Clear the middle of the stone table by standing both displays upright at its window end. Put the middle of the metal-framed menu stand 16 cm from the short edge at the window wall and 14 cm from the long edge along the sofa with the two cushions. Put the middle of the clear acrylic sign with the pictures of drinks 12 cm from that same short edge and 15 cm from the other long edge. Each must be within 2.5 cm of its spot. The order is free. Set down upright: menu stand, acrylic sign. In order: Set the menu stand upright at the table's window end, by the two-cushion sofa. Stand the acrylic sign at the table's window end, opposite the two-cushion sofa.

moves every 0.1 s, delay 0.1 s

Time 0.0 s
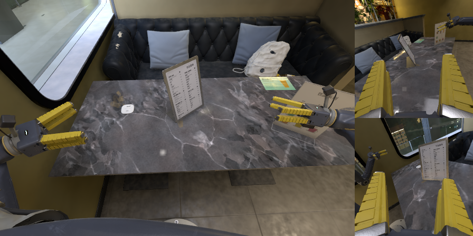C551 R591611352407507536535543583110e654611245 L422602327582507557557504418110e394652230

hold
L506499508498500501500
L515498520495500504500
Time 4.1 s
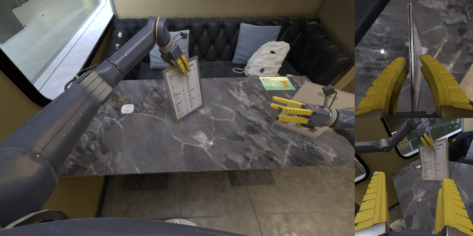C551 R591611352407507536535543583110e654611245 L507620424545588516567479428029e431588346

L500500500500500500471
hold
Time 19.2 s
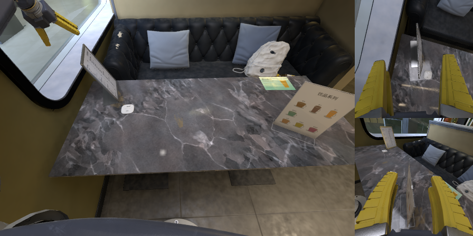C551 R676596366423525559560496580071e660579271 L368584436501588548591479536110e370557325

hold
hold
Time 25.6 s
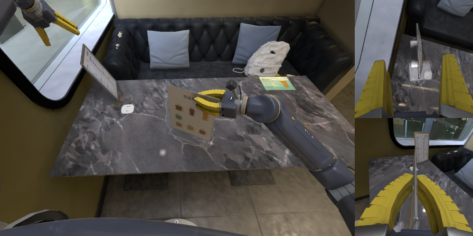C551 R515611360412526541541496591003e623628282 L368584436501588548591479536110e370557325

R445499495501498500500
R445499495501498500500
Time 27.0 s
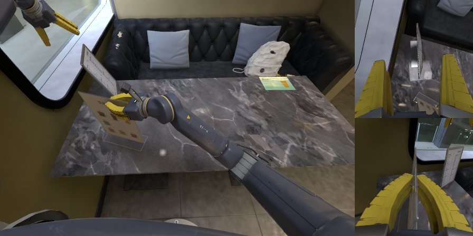C551 R435611353408526530530496595003e559635302 L368584436501588548591479536110e370557325

R469500497
hold
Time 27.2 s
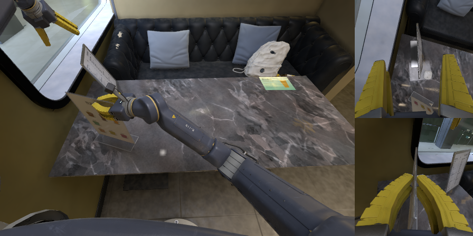C551 R422611352408526528528496596003e546633303 L368584436501588548591479536110e370557325

R501500500
hold
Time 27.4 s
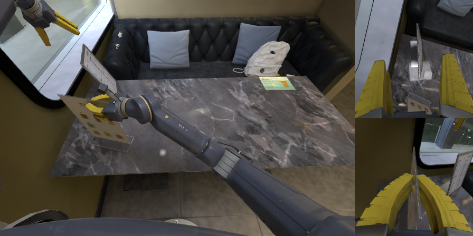C551 R421611352408526528528496596003e546633303 L368584436501588548591479536110e370557325

hold
Re508494508
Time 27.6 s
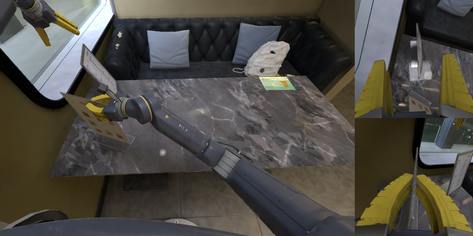C551 R421611352408526528528496596003e546633303 L368584436501588548591479536110e370557325

Re515485517
Re519479522
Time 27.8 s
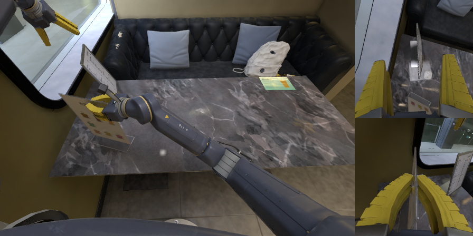C551 R421611352408526528528496596003e549630306 L368584436501588548591479536110e370557325

Re518477523
Re516476522
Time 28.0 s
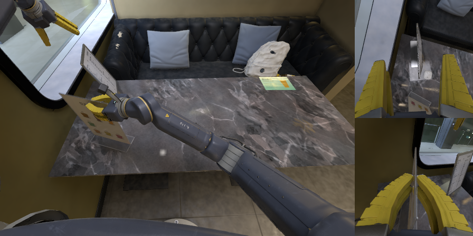C551 R421611352408526529529496596003e553626311 L368584436501588548591479536110e370557325

R496499500500499500500e509477520
R476499498500498500500e485482513
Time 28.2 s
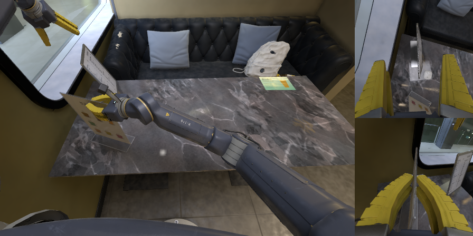C551 R421611352408526529529496596003e554623313 L368584436501588548591479536110e370557325

R457499497500498500500e463487505
R450499496501498500500e454490500 L499500500
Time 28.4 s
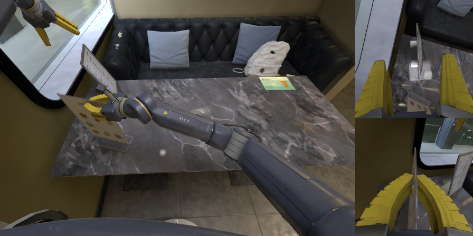C551 R414611351407526527527496596003e547618316 L368584436501588548591479536110e370557325

R455500496e457491498
R462500496500499500500e463492496
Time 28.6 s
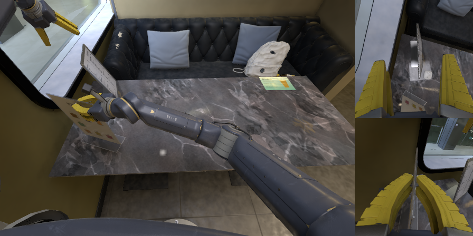C551 R404611350407525525525496597003e539616316 L368584436501588548591479536110e370557325

R467501497500499500500
R474504498500499500500
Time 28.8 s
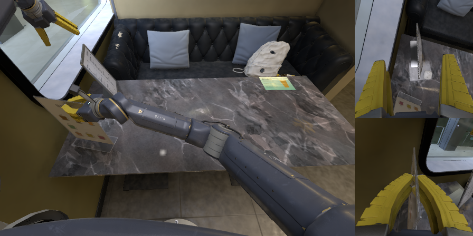C551 R396611349406526524524496597003e532614315 L368584436501588548591479536110e370557325

R480506498e483492500
R486507498e490492502
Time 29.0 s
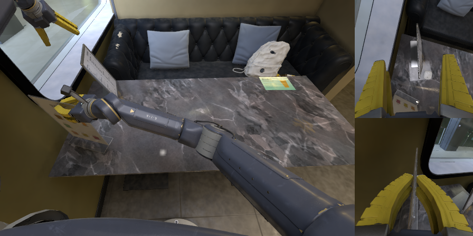C551 R391612349406526524524496597003e528612315 L368584436501588548591479536110e370557325

R492508499e495494502
R497509499e499497502
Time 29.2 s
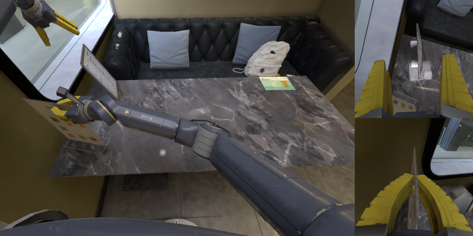C551 R388613349406525524524496597003e527611315 L368584436501588548591479536110e370557325

R499508500
R501508500500499500500
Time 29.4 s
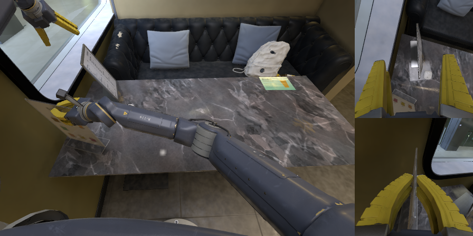C551 R387616349406526524524496597003e526611315 L368584436501588548591479536110e370557325

R501507500
hold
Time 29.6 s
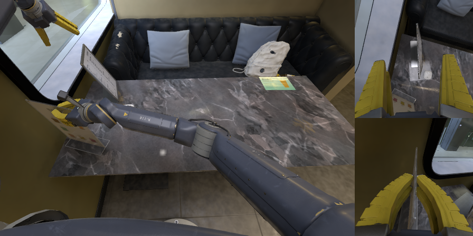C551 R388617349406525523523496597003e527611315 L368584436501588548591479536110e370557325

hold
R500500500500500500500
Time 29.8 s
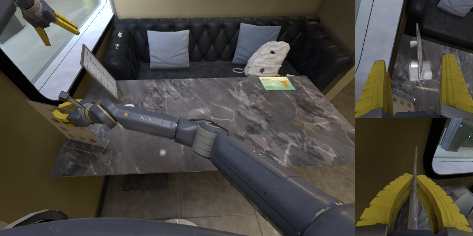C551 R388617349406525523523496597003e527611316 L368584436501588548591479536110e370557325

hold
hold
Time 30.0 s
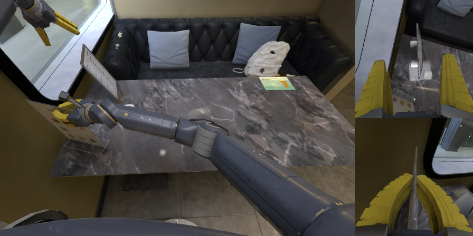C551 R388617349406525523523496597003e527611315 L368584436501588548591479536110e370557325

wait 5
R500500500500500500520
hold
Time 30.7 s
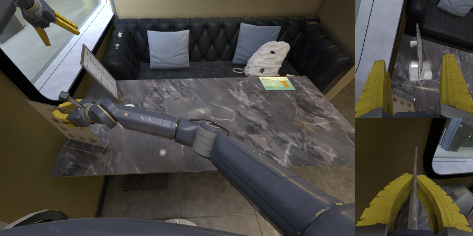C551 R388617349406525523523496597003e527611316 L368584436501588548591479536110e370557325

hold
hold
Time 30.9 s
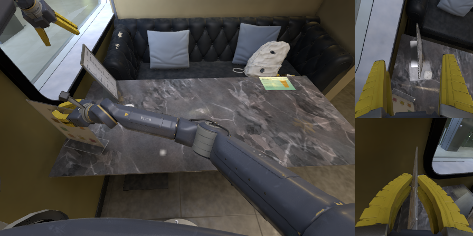C551 R388617349406525523523496597020e527611316 L368584436501588548591479536110e370557325

hold
hold
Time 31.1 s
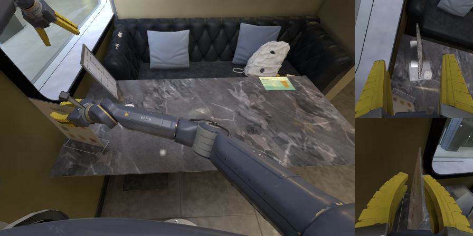C551 R388617349406525523523496597027e527611315 L368584436501588548591479536110e370557325

R500500500500500500535
R506496499
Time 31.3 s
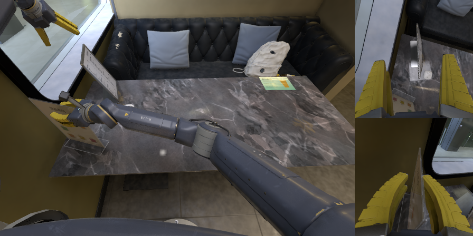C551 R388617349406525523523496597037e527611315 L368584436501588548591479536110e370557325

R514490498500500499538
R523482498
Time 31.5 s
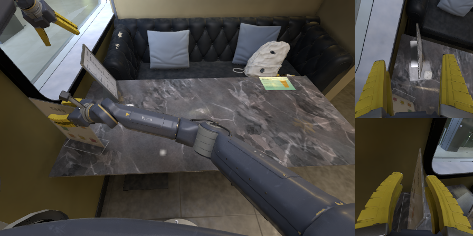C551 R391615348406525523523496597063e530611316 L368584436501588548591479536110e370557325

R529475499500500500524
R535472499
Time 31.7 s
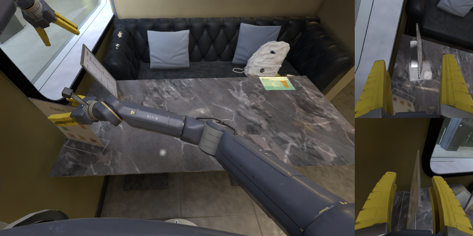C551 R397610348406525524523496597084e535611318 L368584436501588548591479536110e370557325

R539472499500500500515
R540474499e538489513
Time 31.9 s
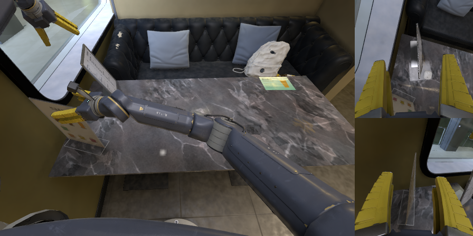C551 R405604348406525524524496597096e543610321 L368584436501588548591479536110e370557325

R539477500500500500514
R535481501
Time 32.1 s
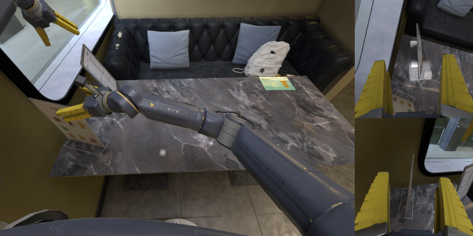C551 R413599348406525524524496597107e551608323 L368584436501588548591479536110e370557325

R531485501500499500500
R526488502
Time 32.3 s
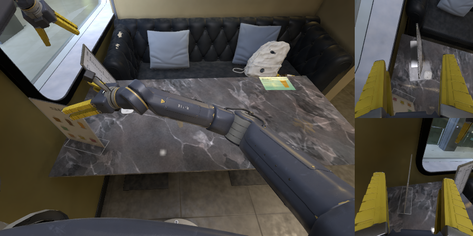C551 R418597348406525524524496597110e554607324 L368584436501588548591479536110e370557325

R523490502
R514493501
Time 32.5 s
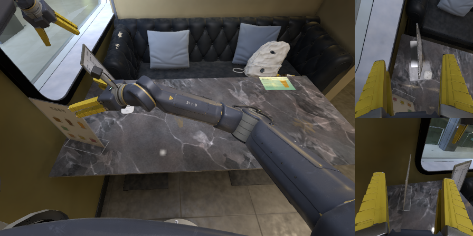C551 R425594348406526524523496597110e562605325 L368584436501588548591479536110e370557325

R506497500
hold
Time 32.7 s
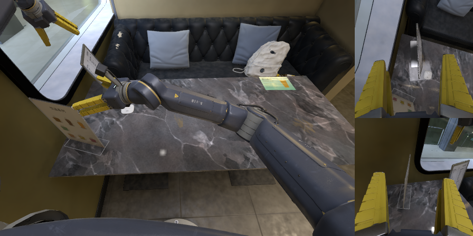C551 R426593349406525523523496597110e563605326 L368584436501588548591479536110e370557325

R500501500
hold
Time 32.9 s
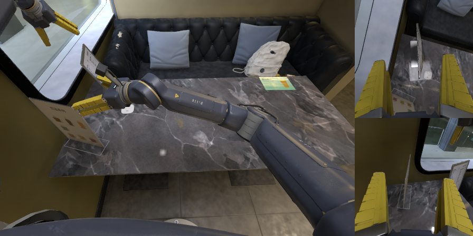C551 R426593348406525523523496597110e563605326 L368584436501588548591479536110e370557325

hold
hold
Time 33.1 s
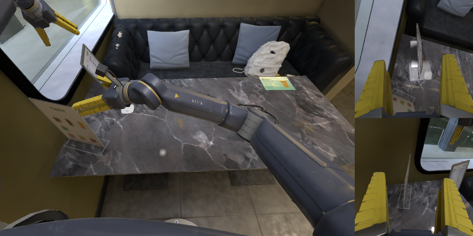C551 R426593348406525523523496597110e563605326 L368584436501588548591479536110e370557325

hold
hold
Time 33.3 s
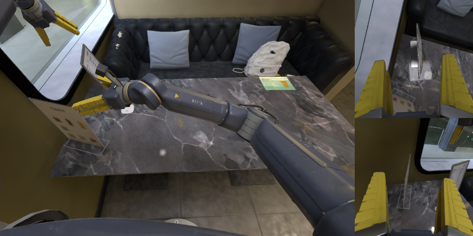C551 R426593348406525523523496597110e563605326 L368584436501588548591479536110e370557325

hold
hold
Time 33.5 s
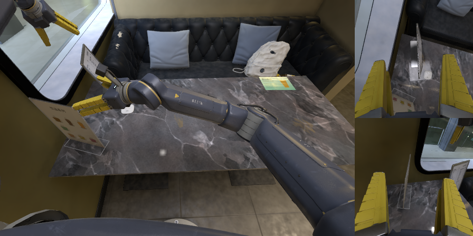C551 R426593348406525523523496597110e563605326 L368584436501588548591479536110e370557325

hold
hold
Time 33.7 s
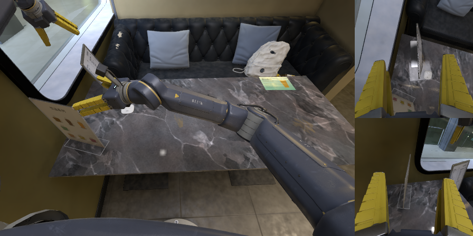C551 R426593348406525523523496597110e563605326 L368584436501588548591479536110e370557325

done
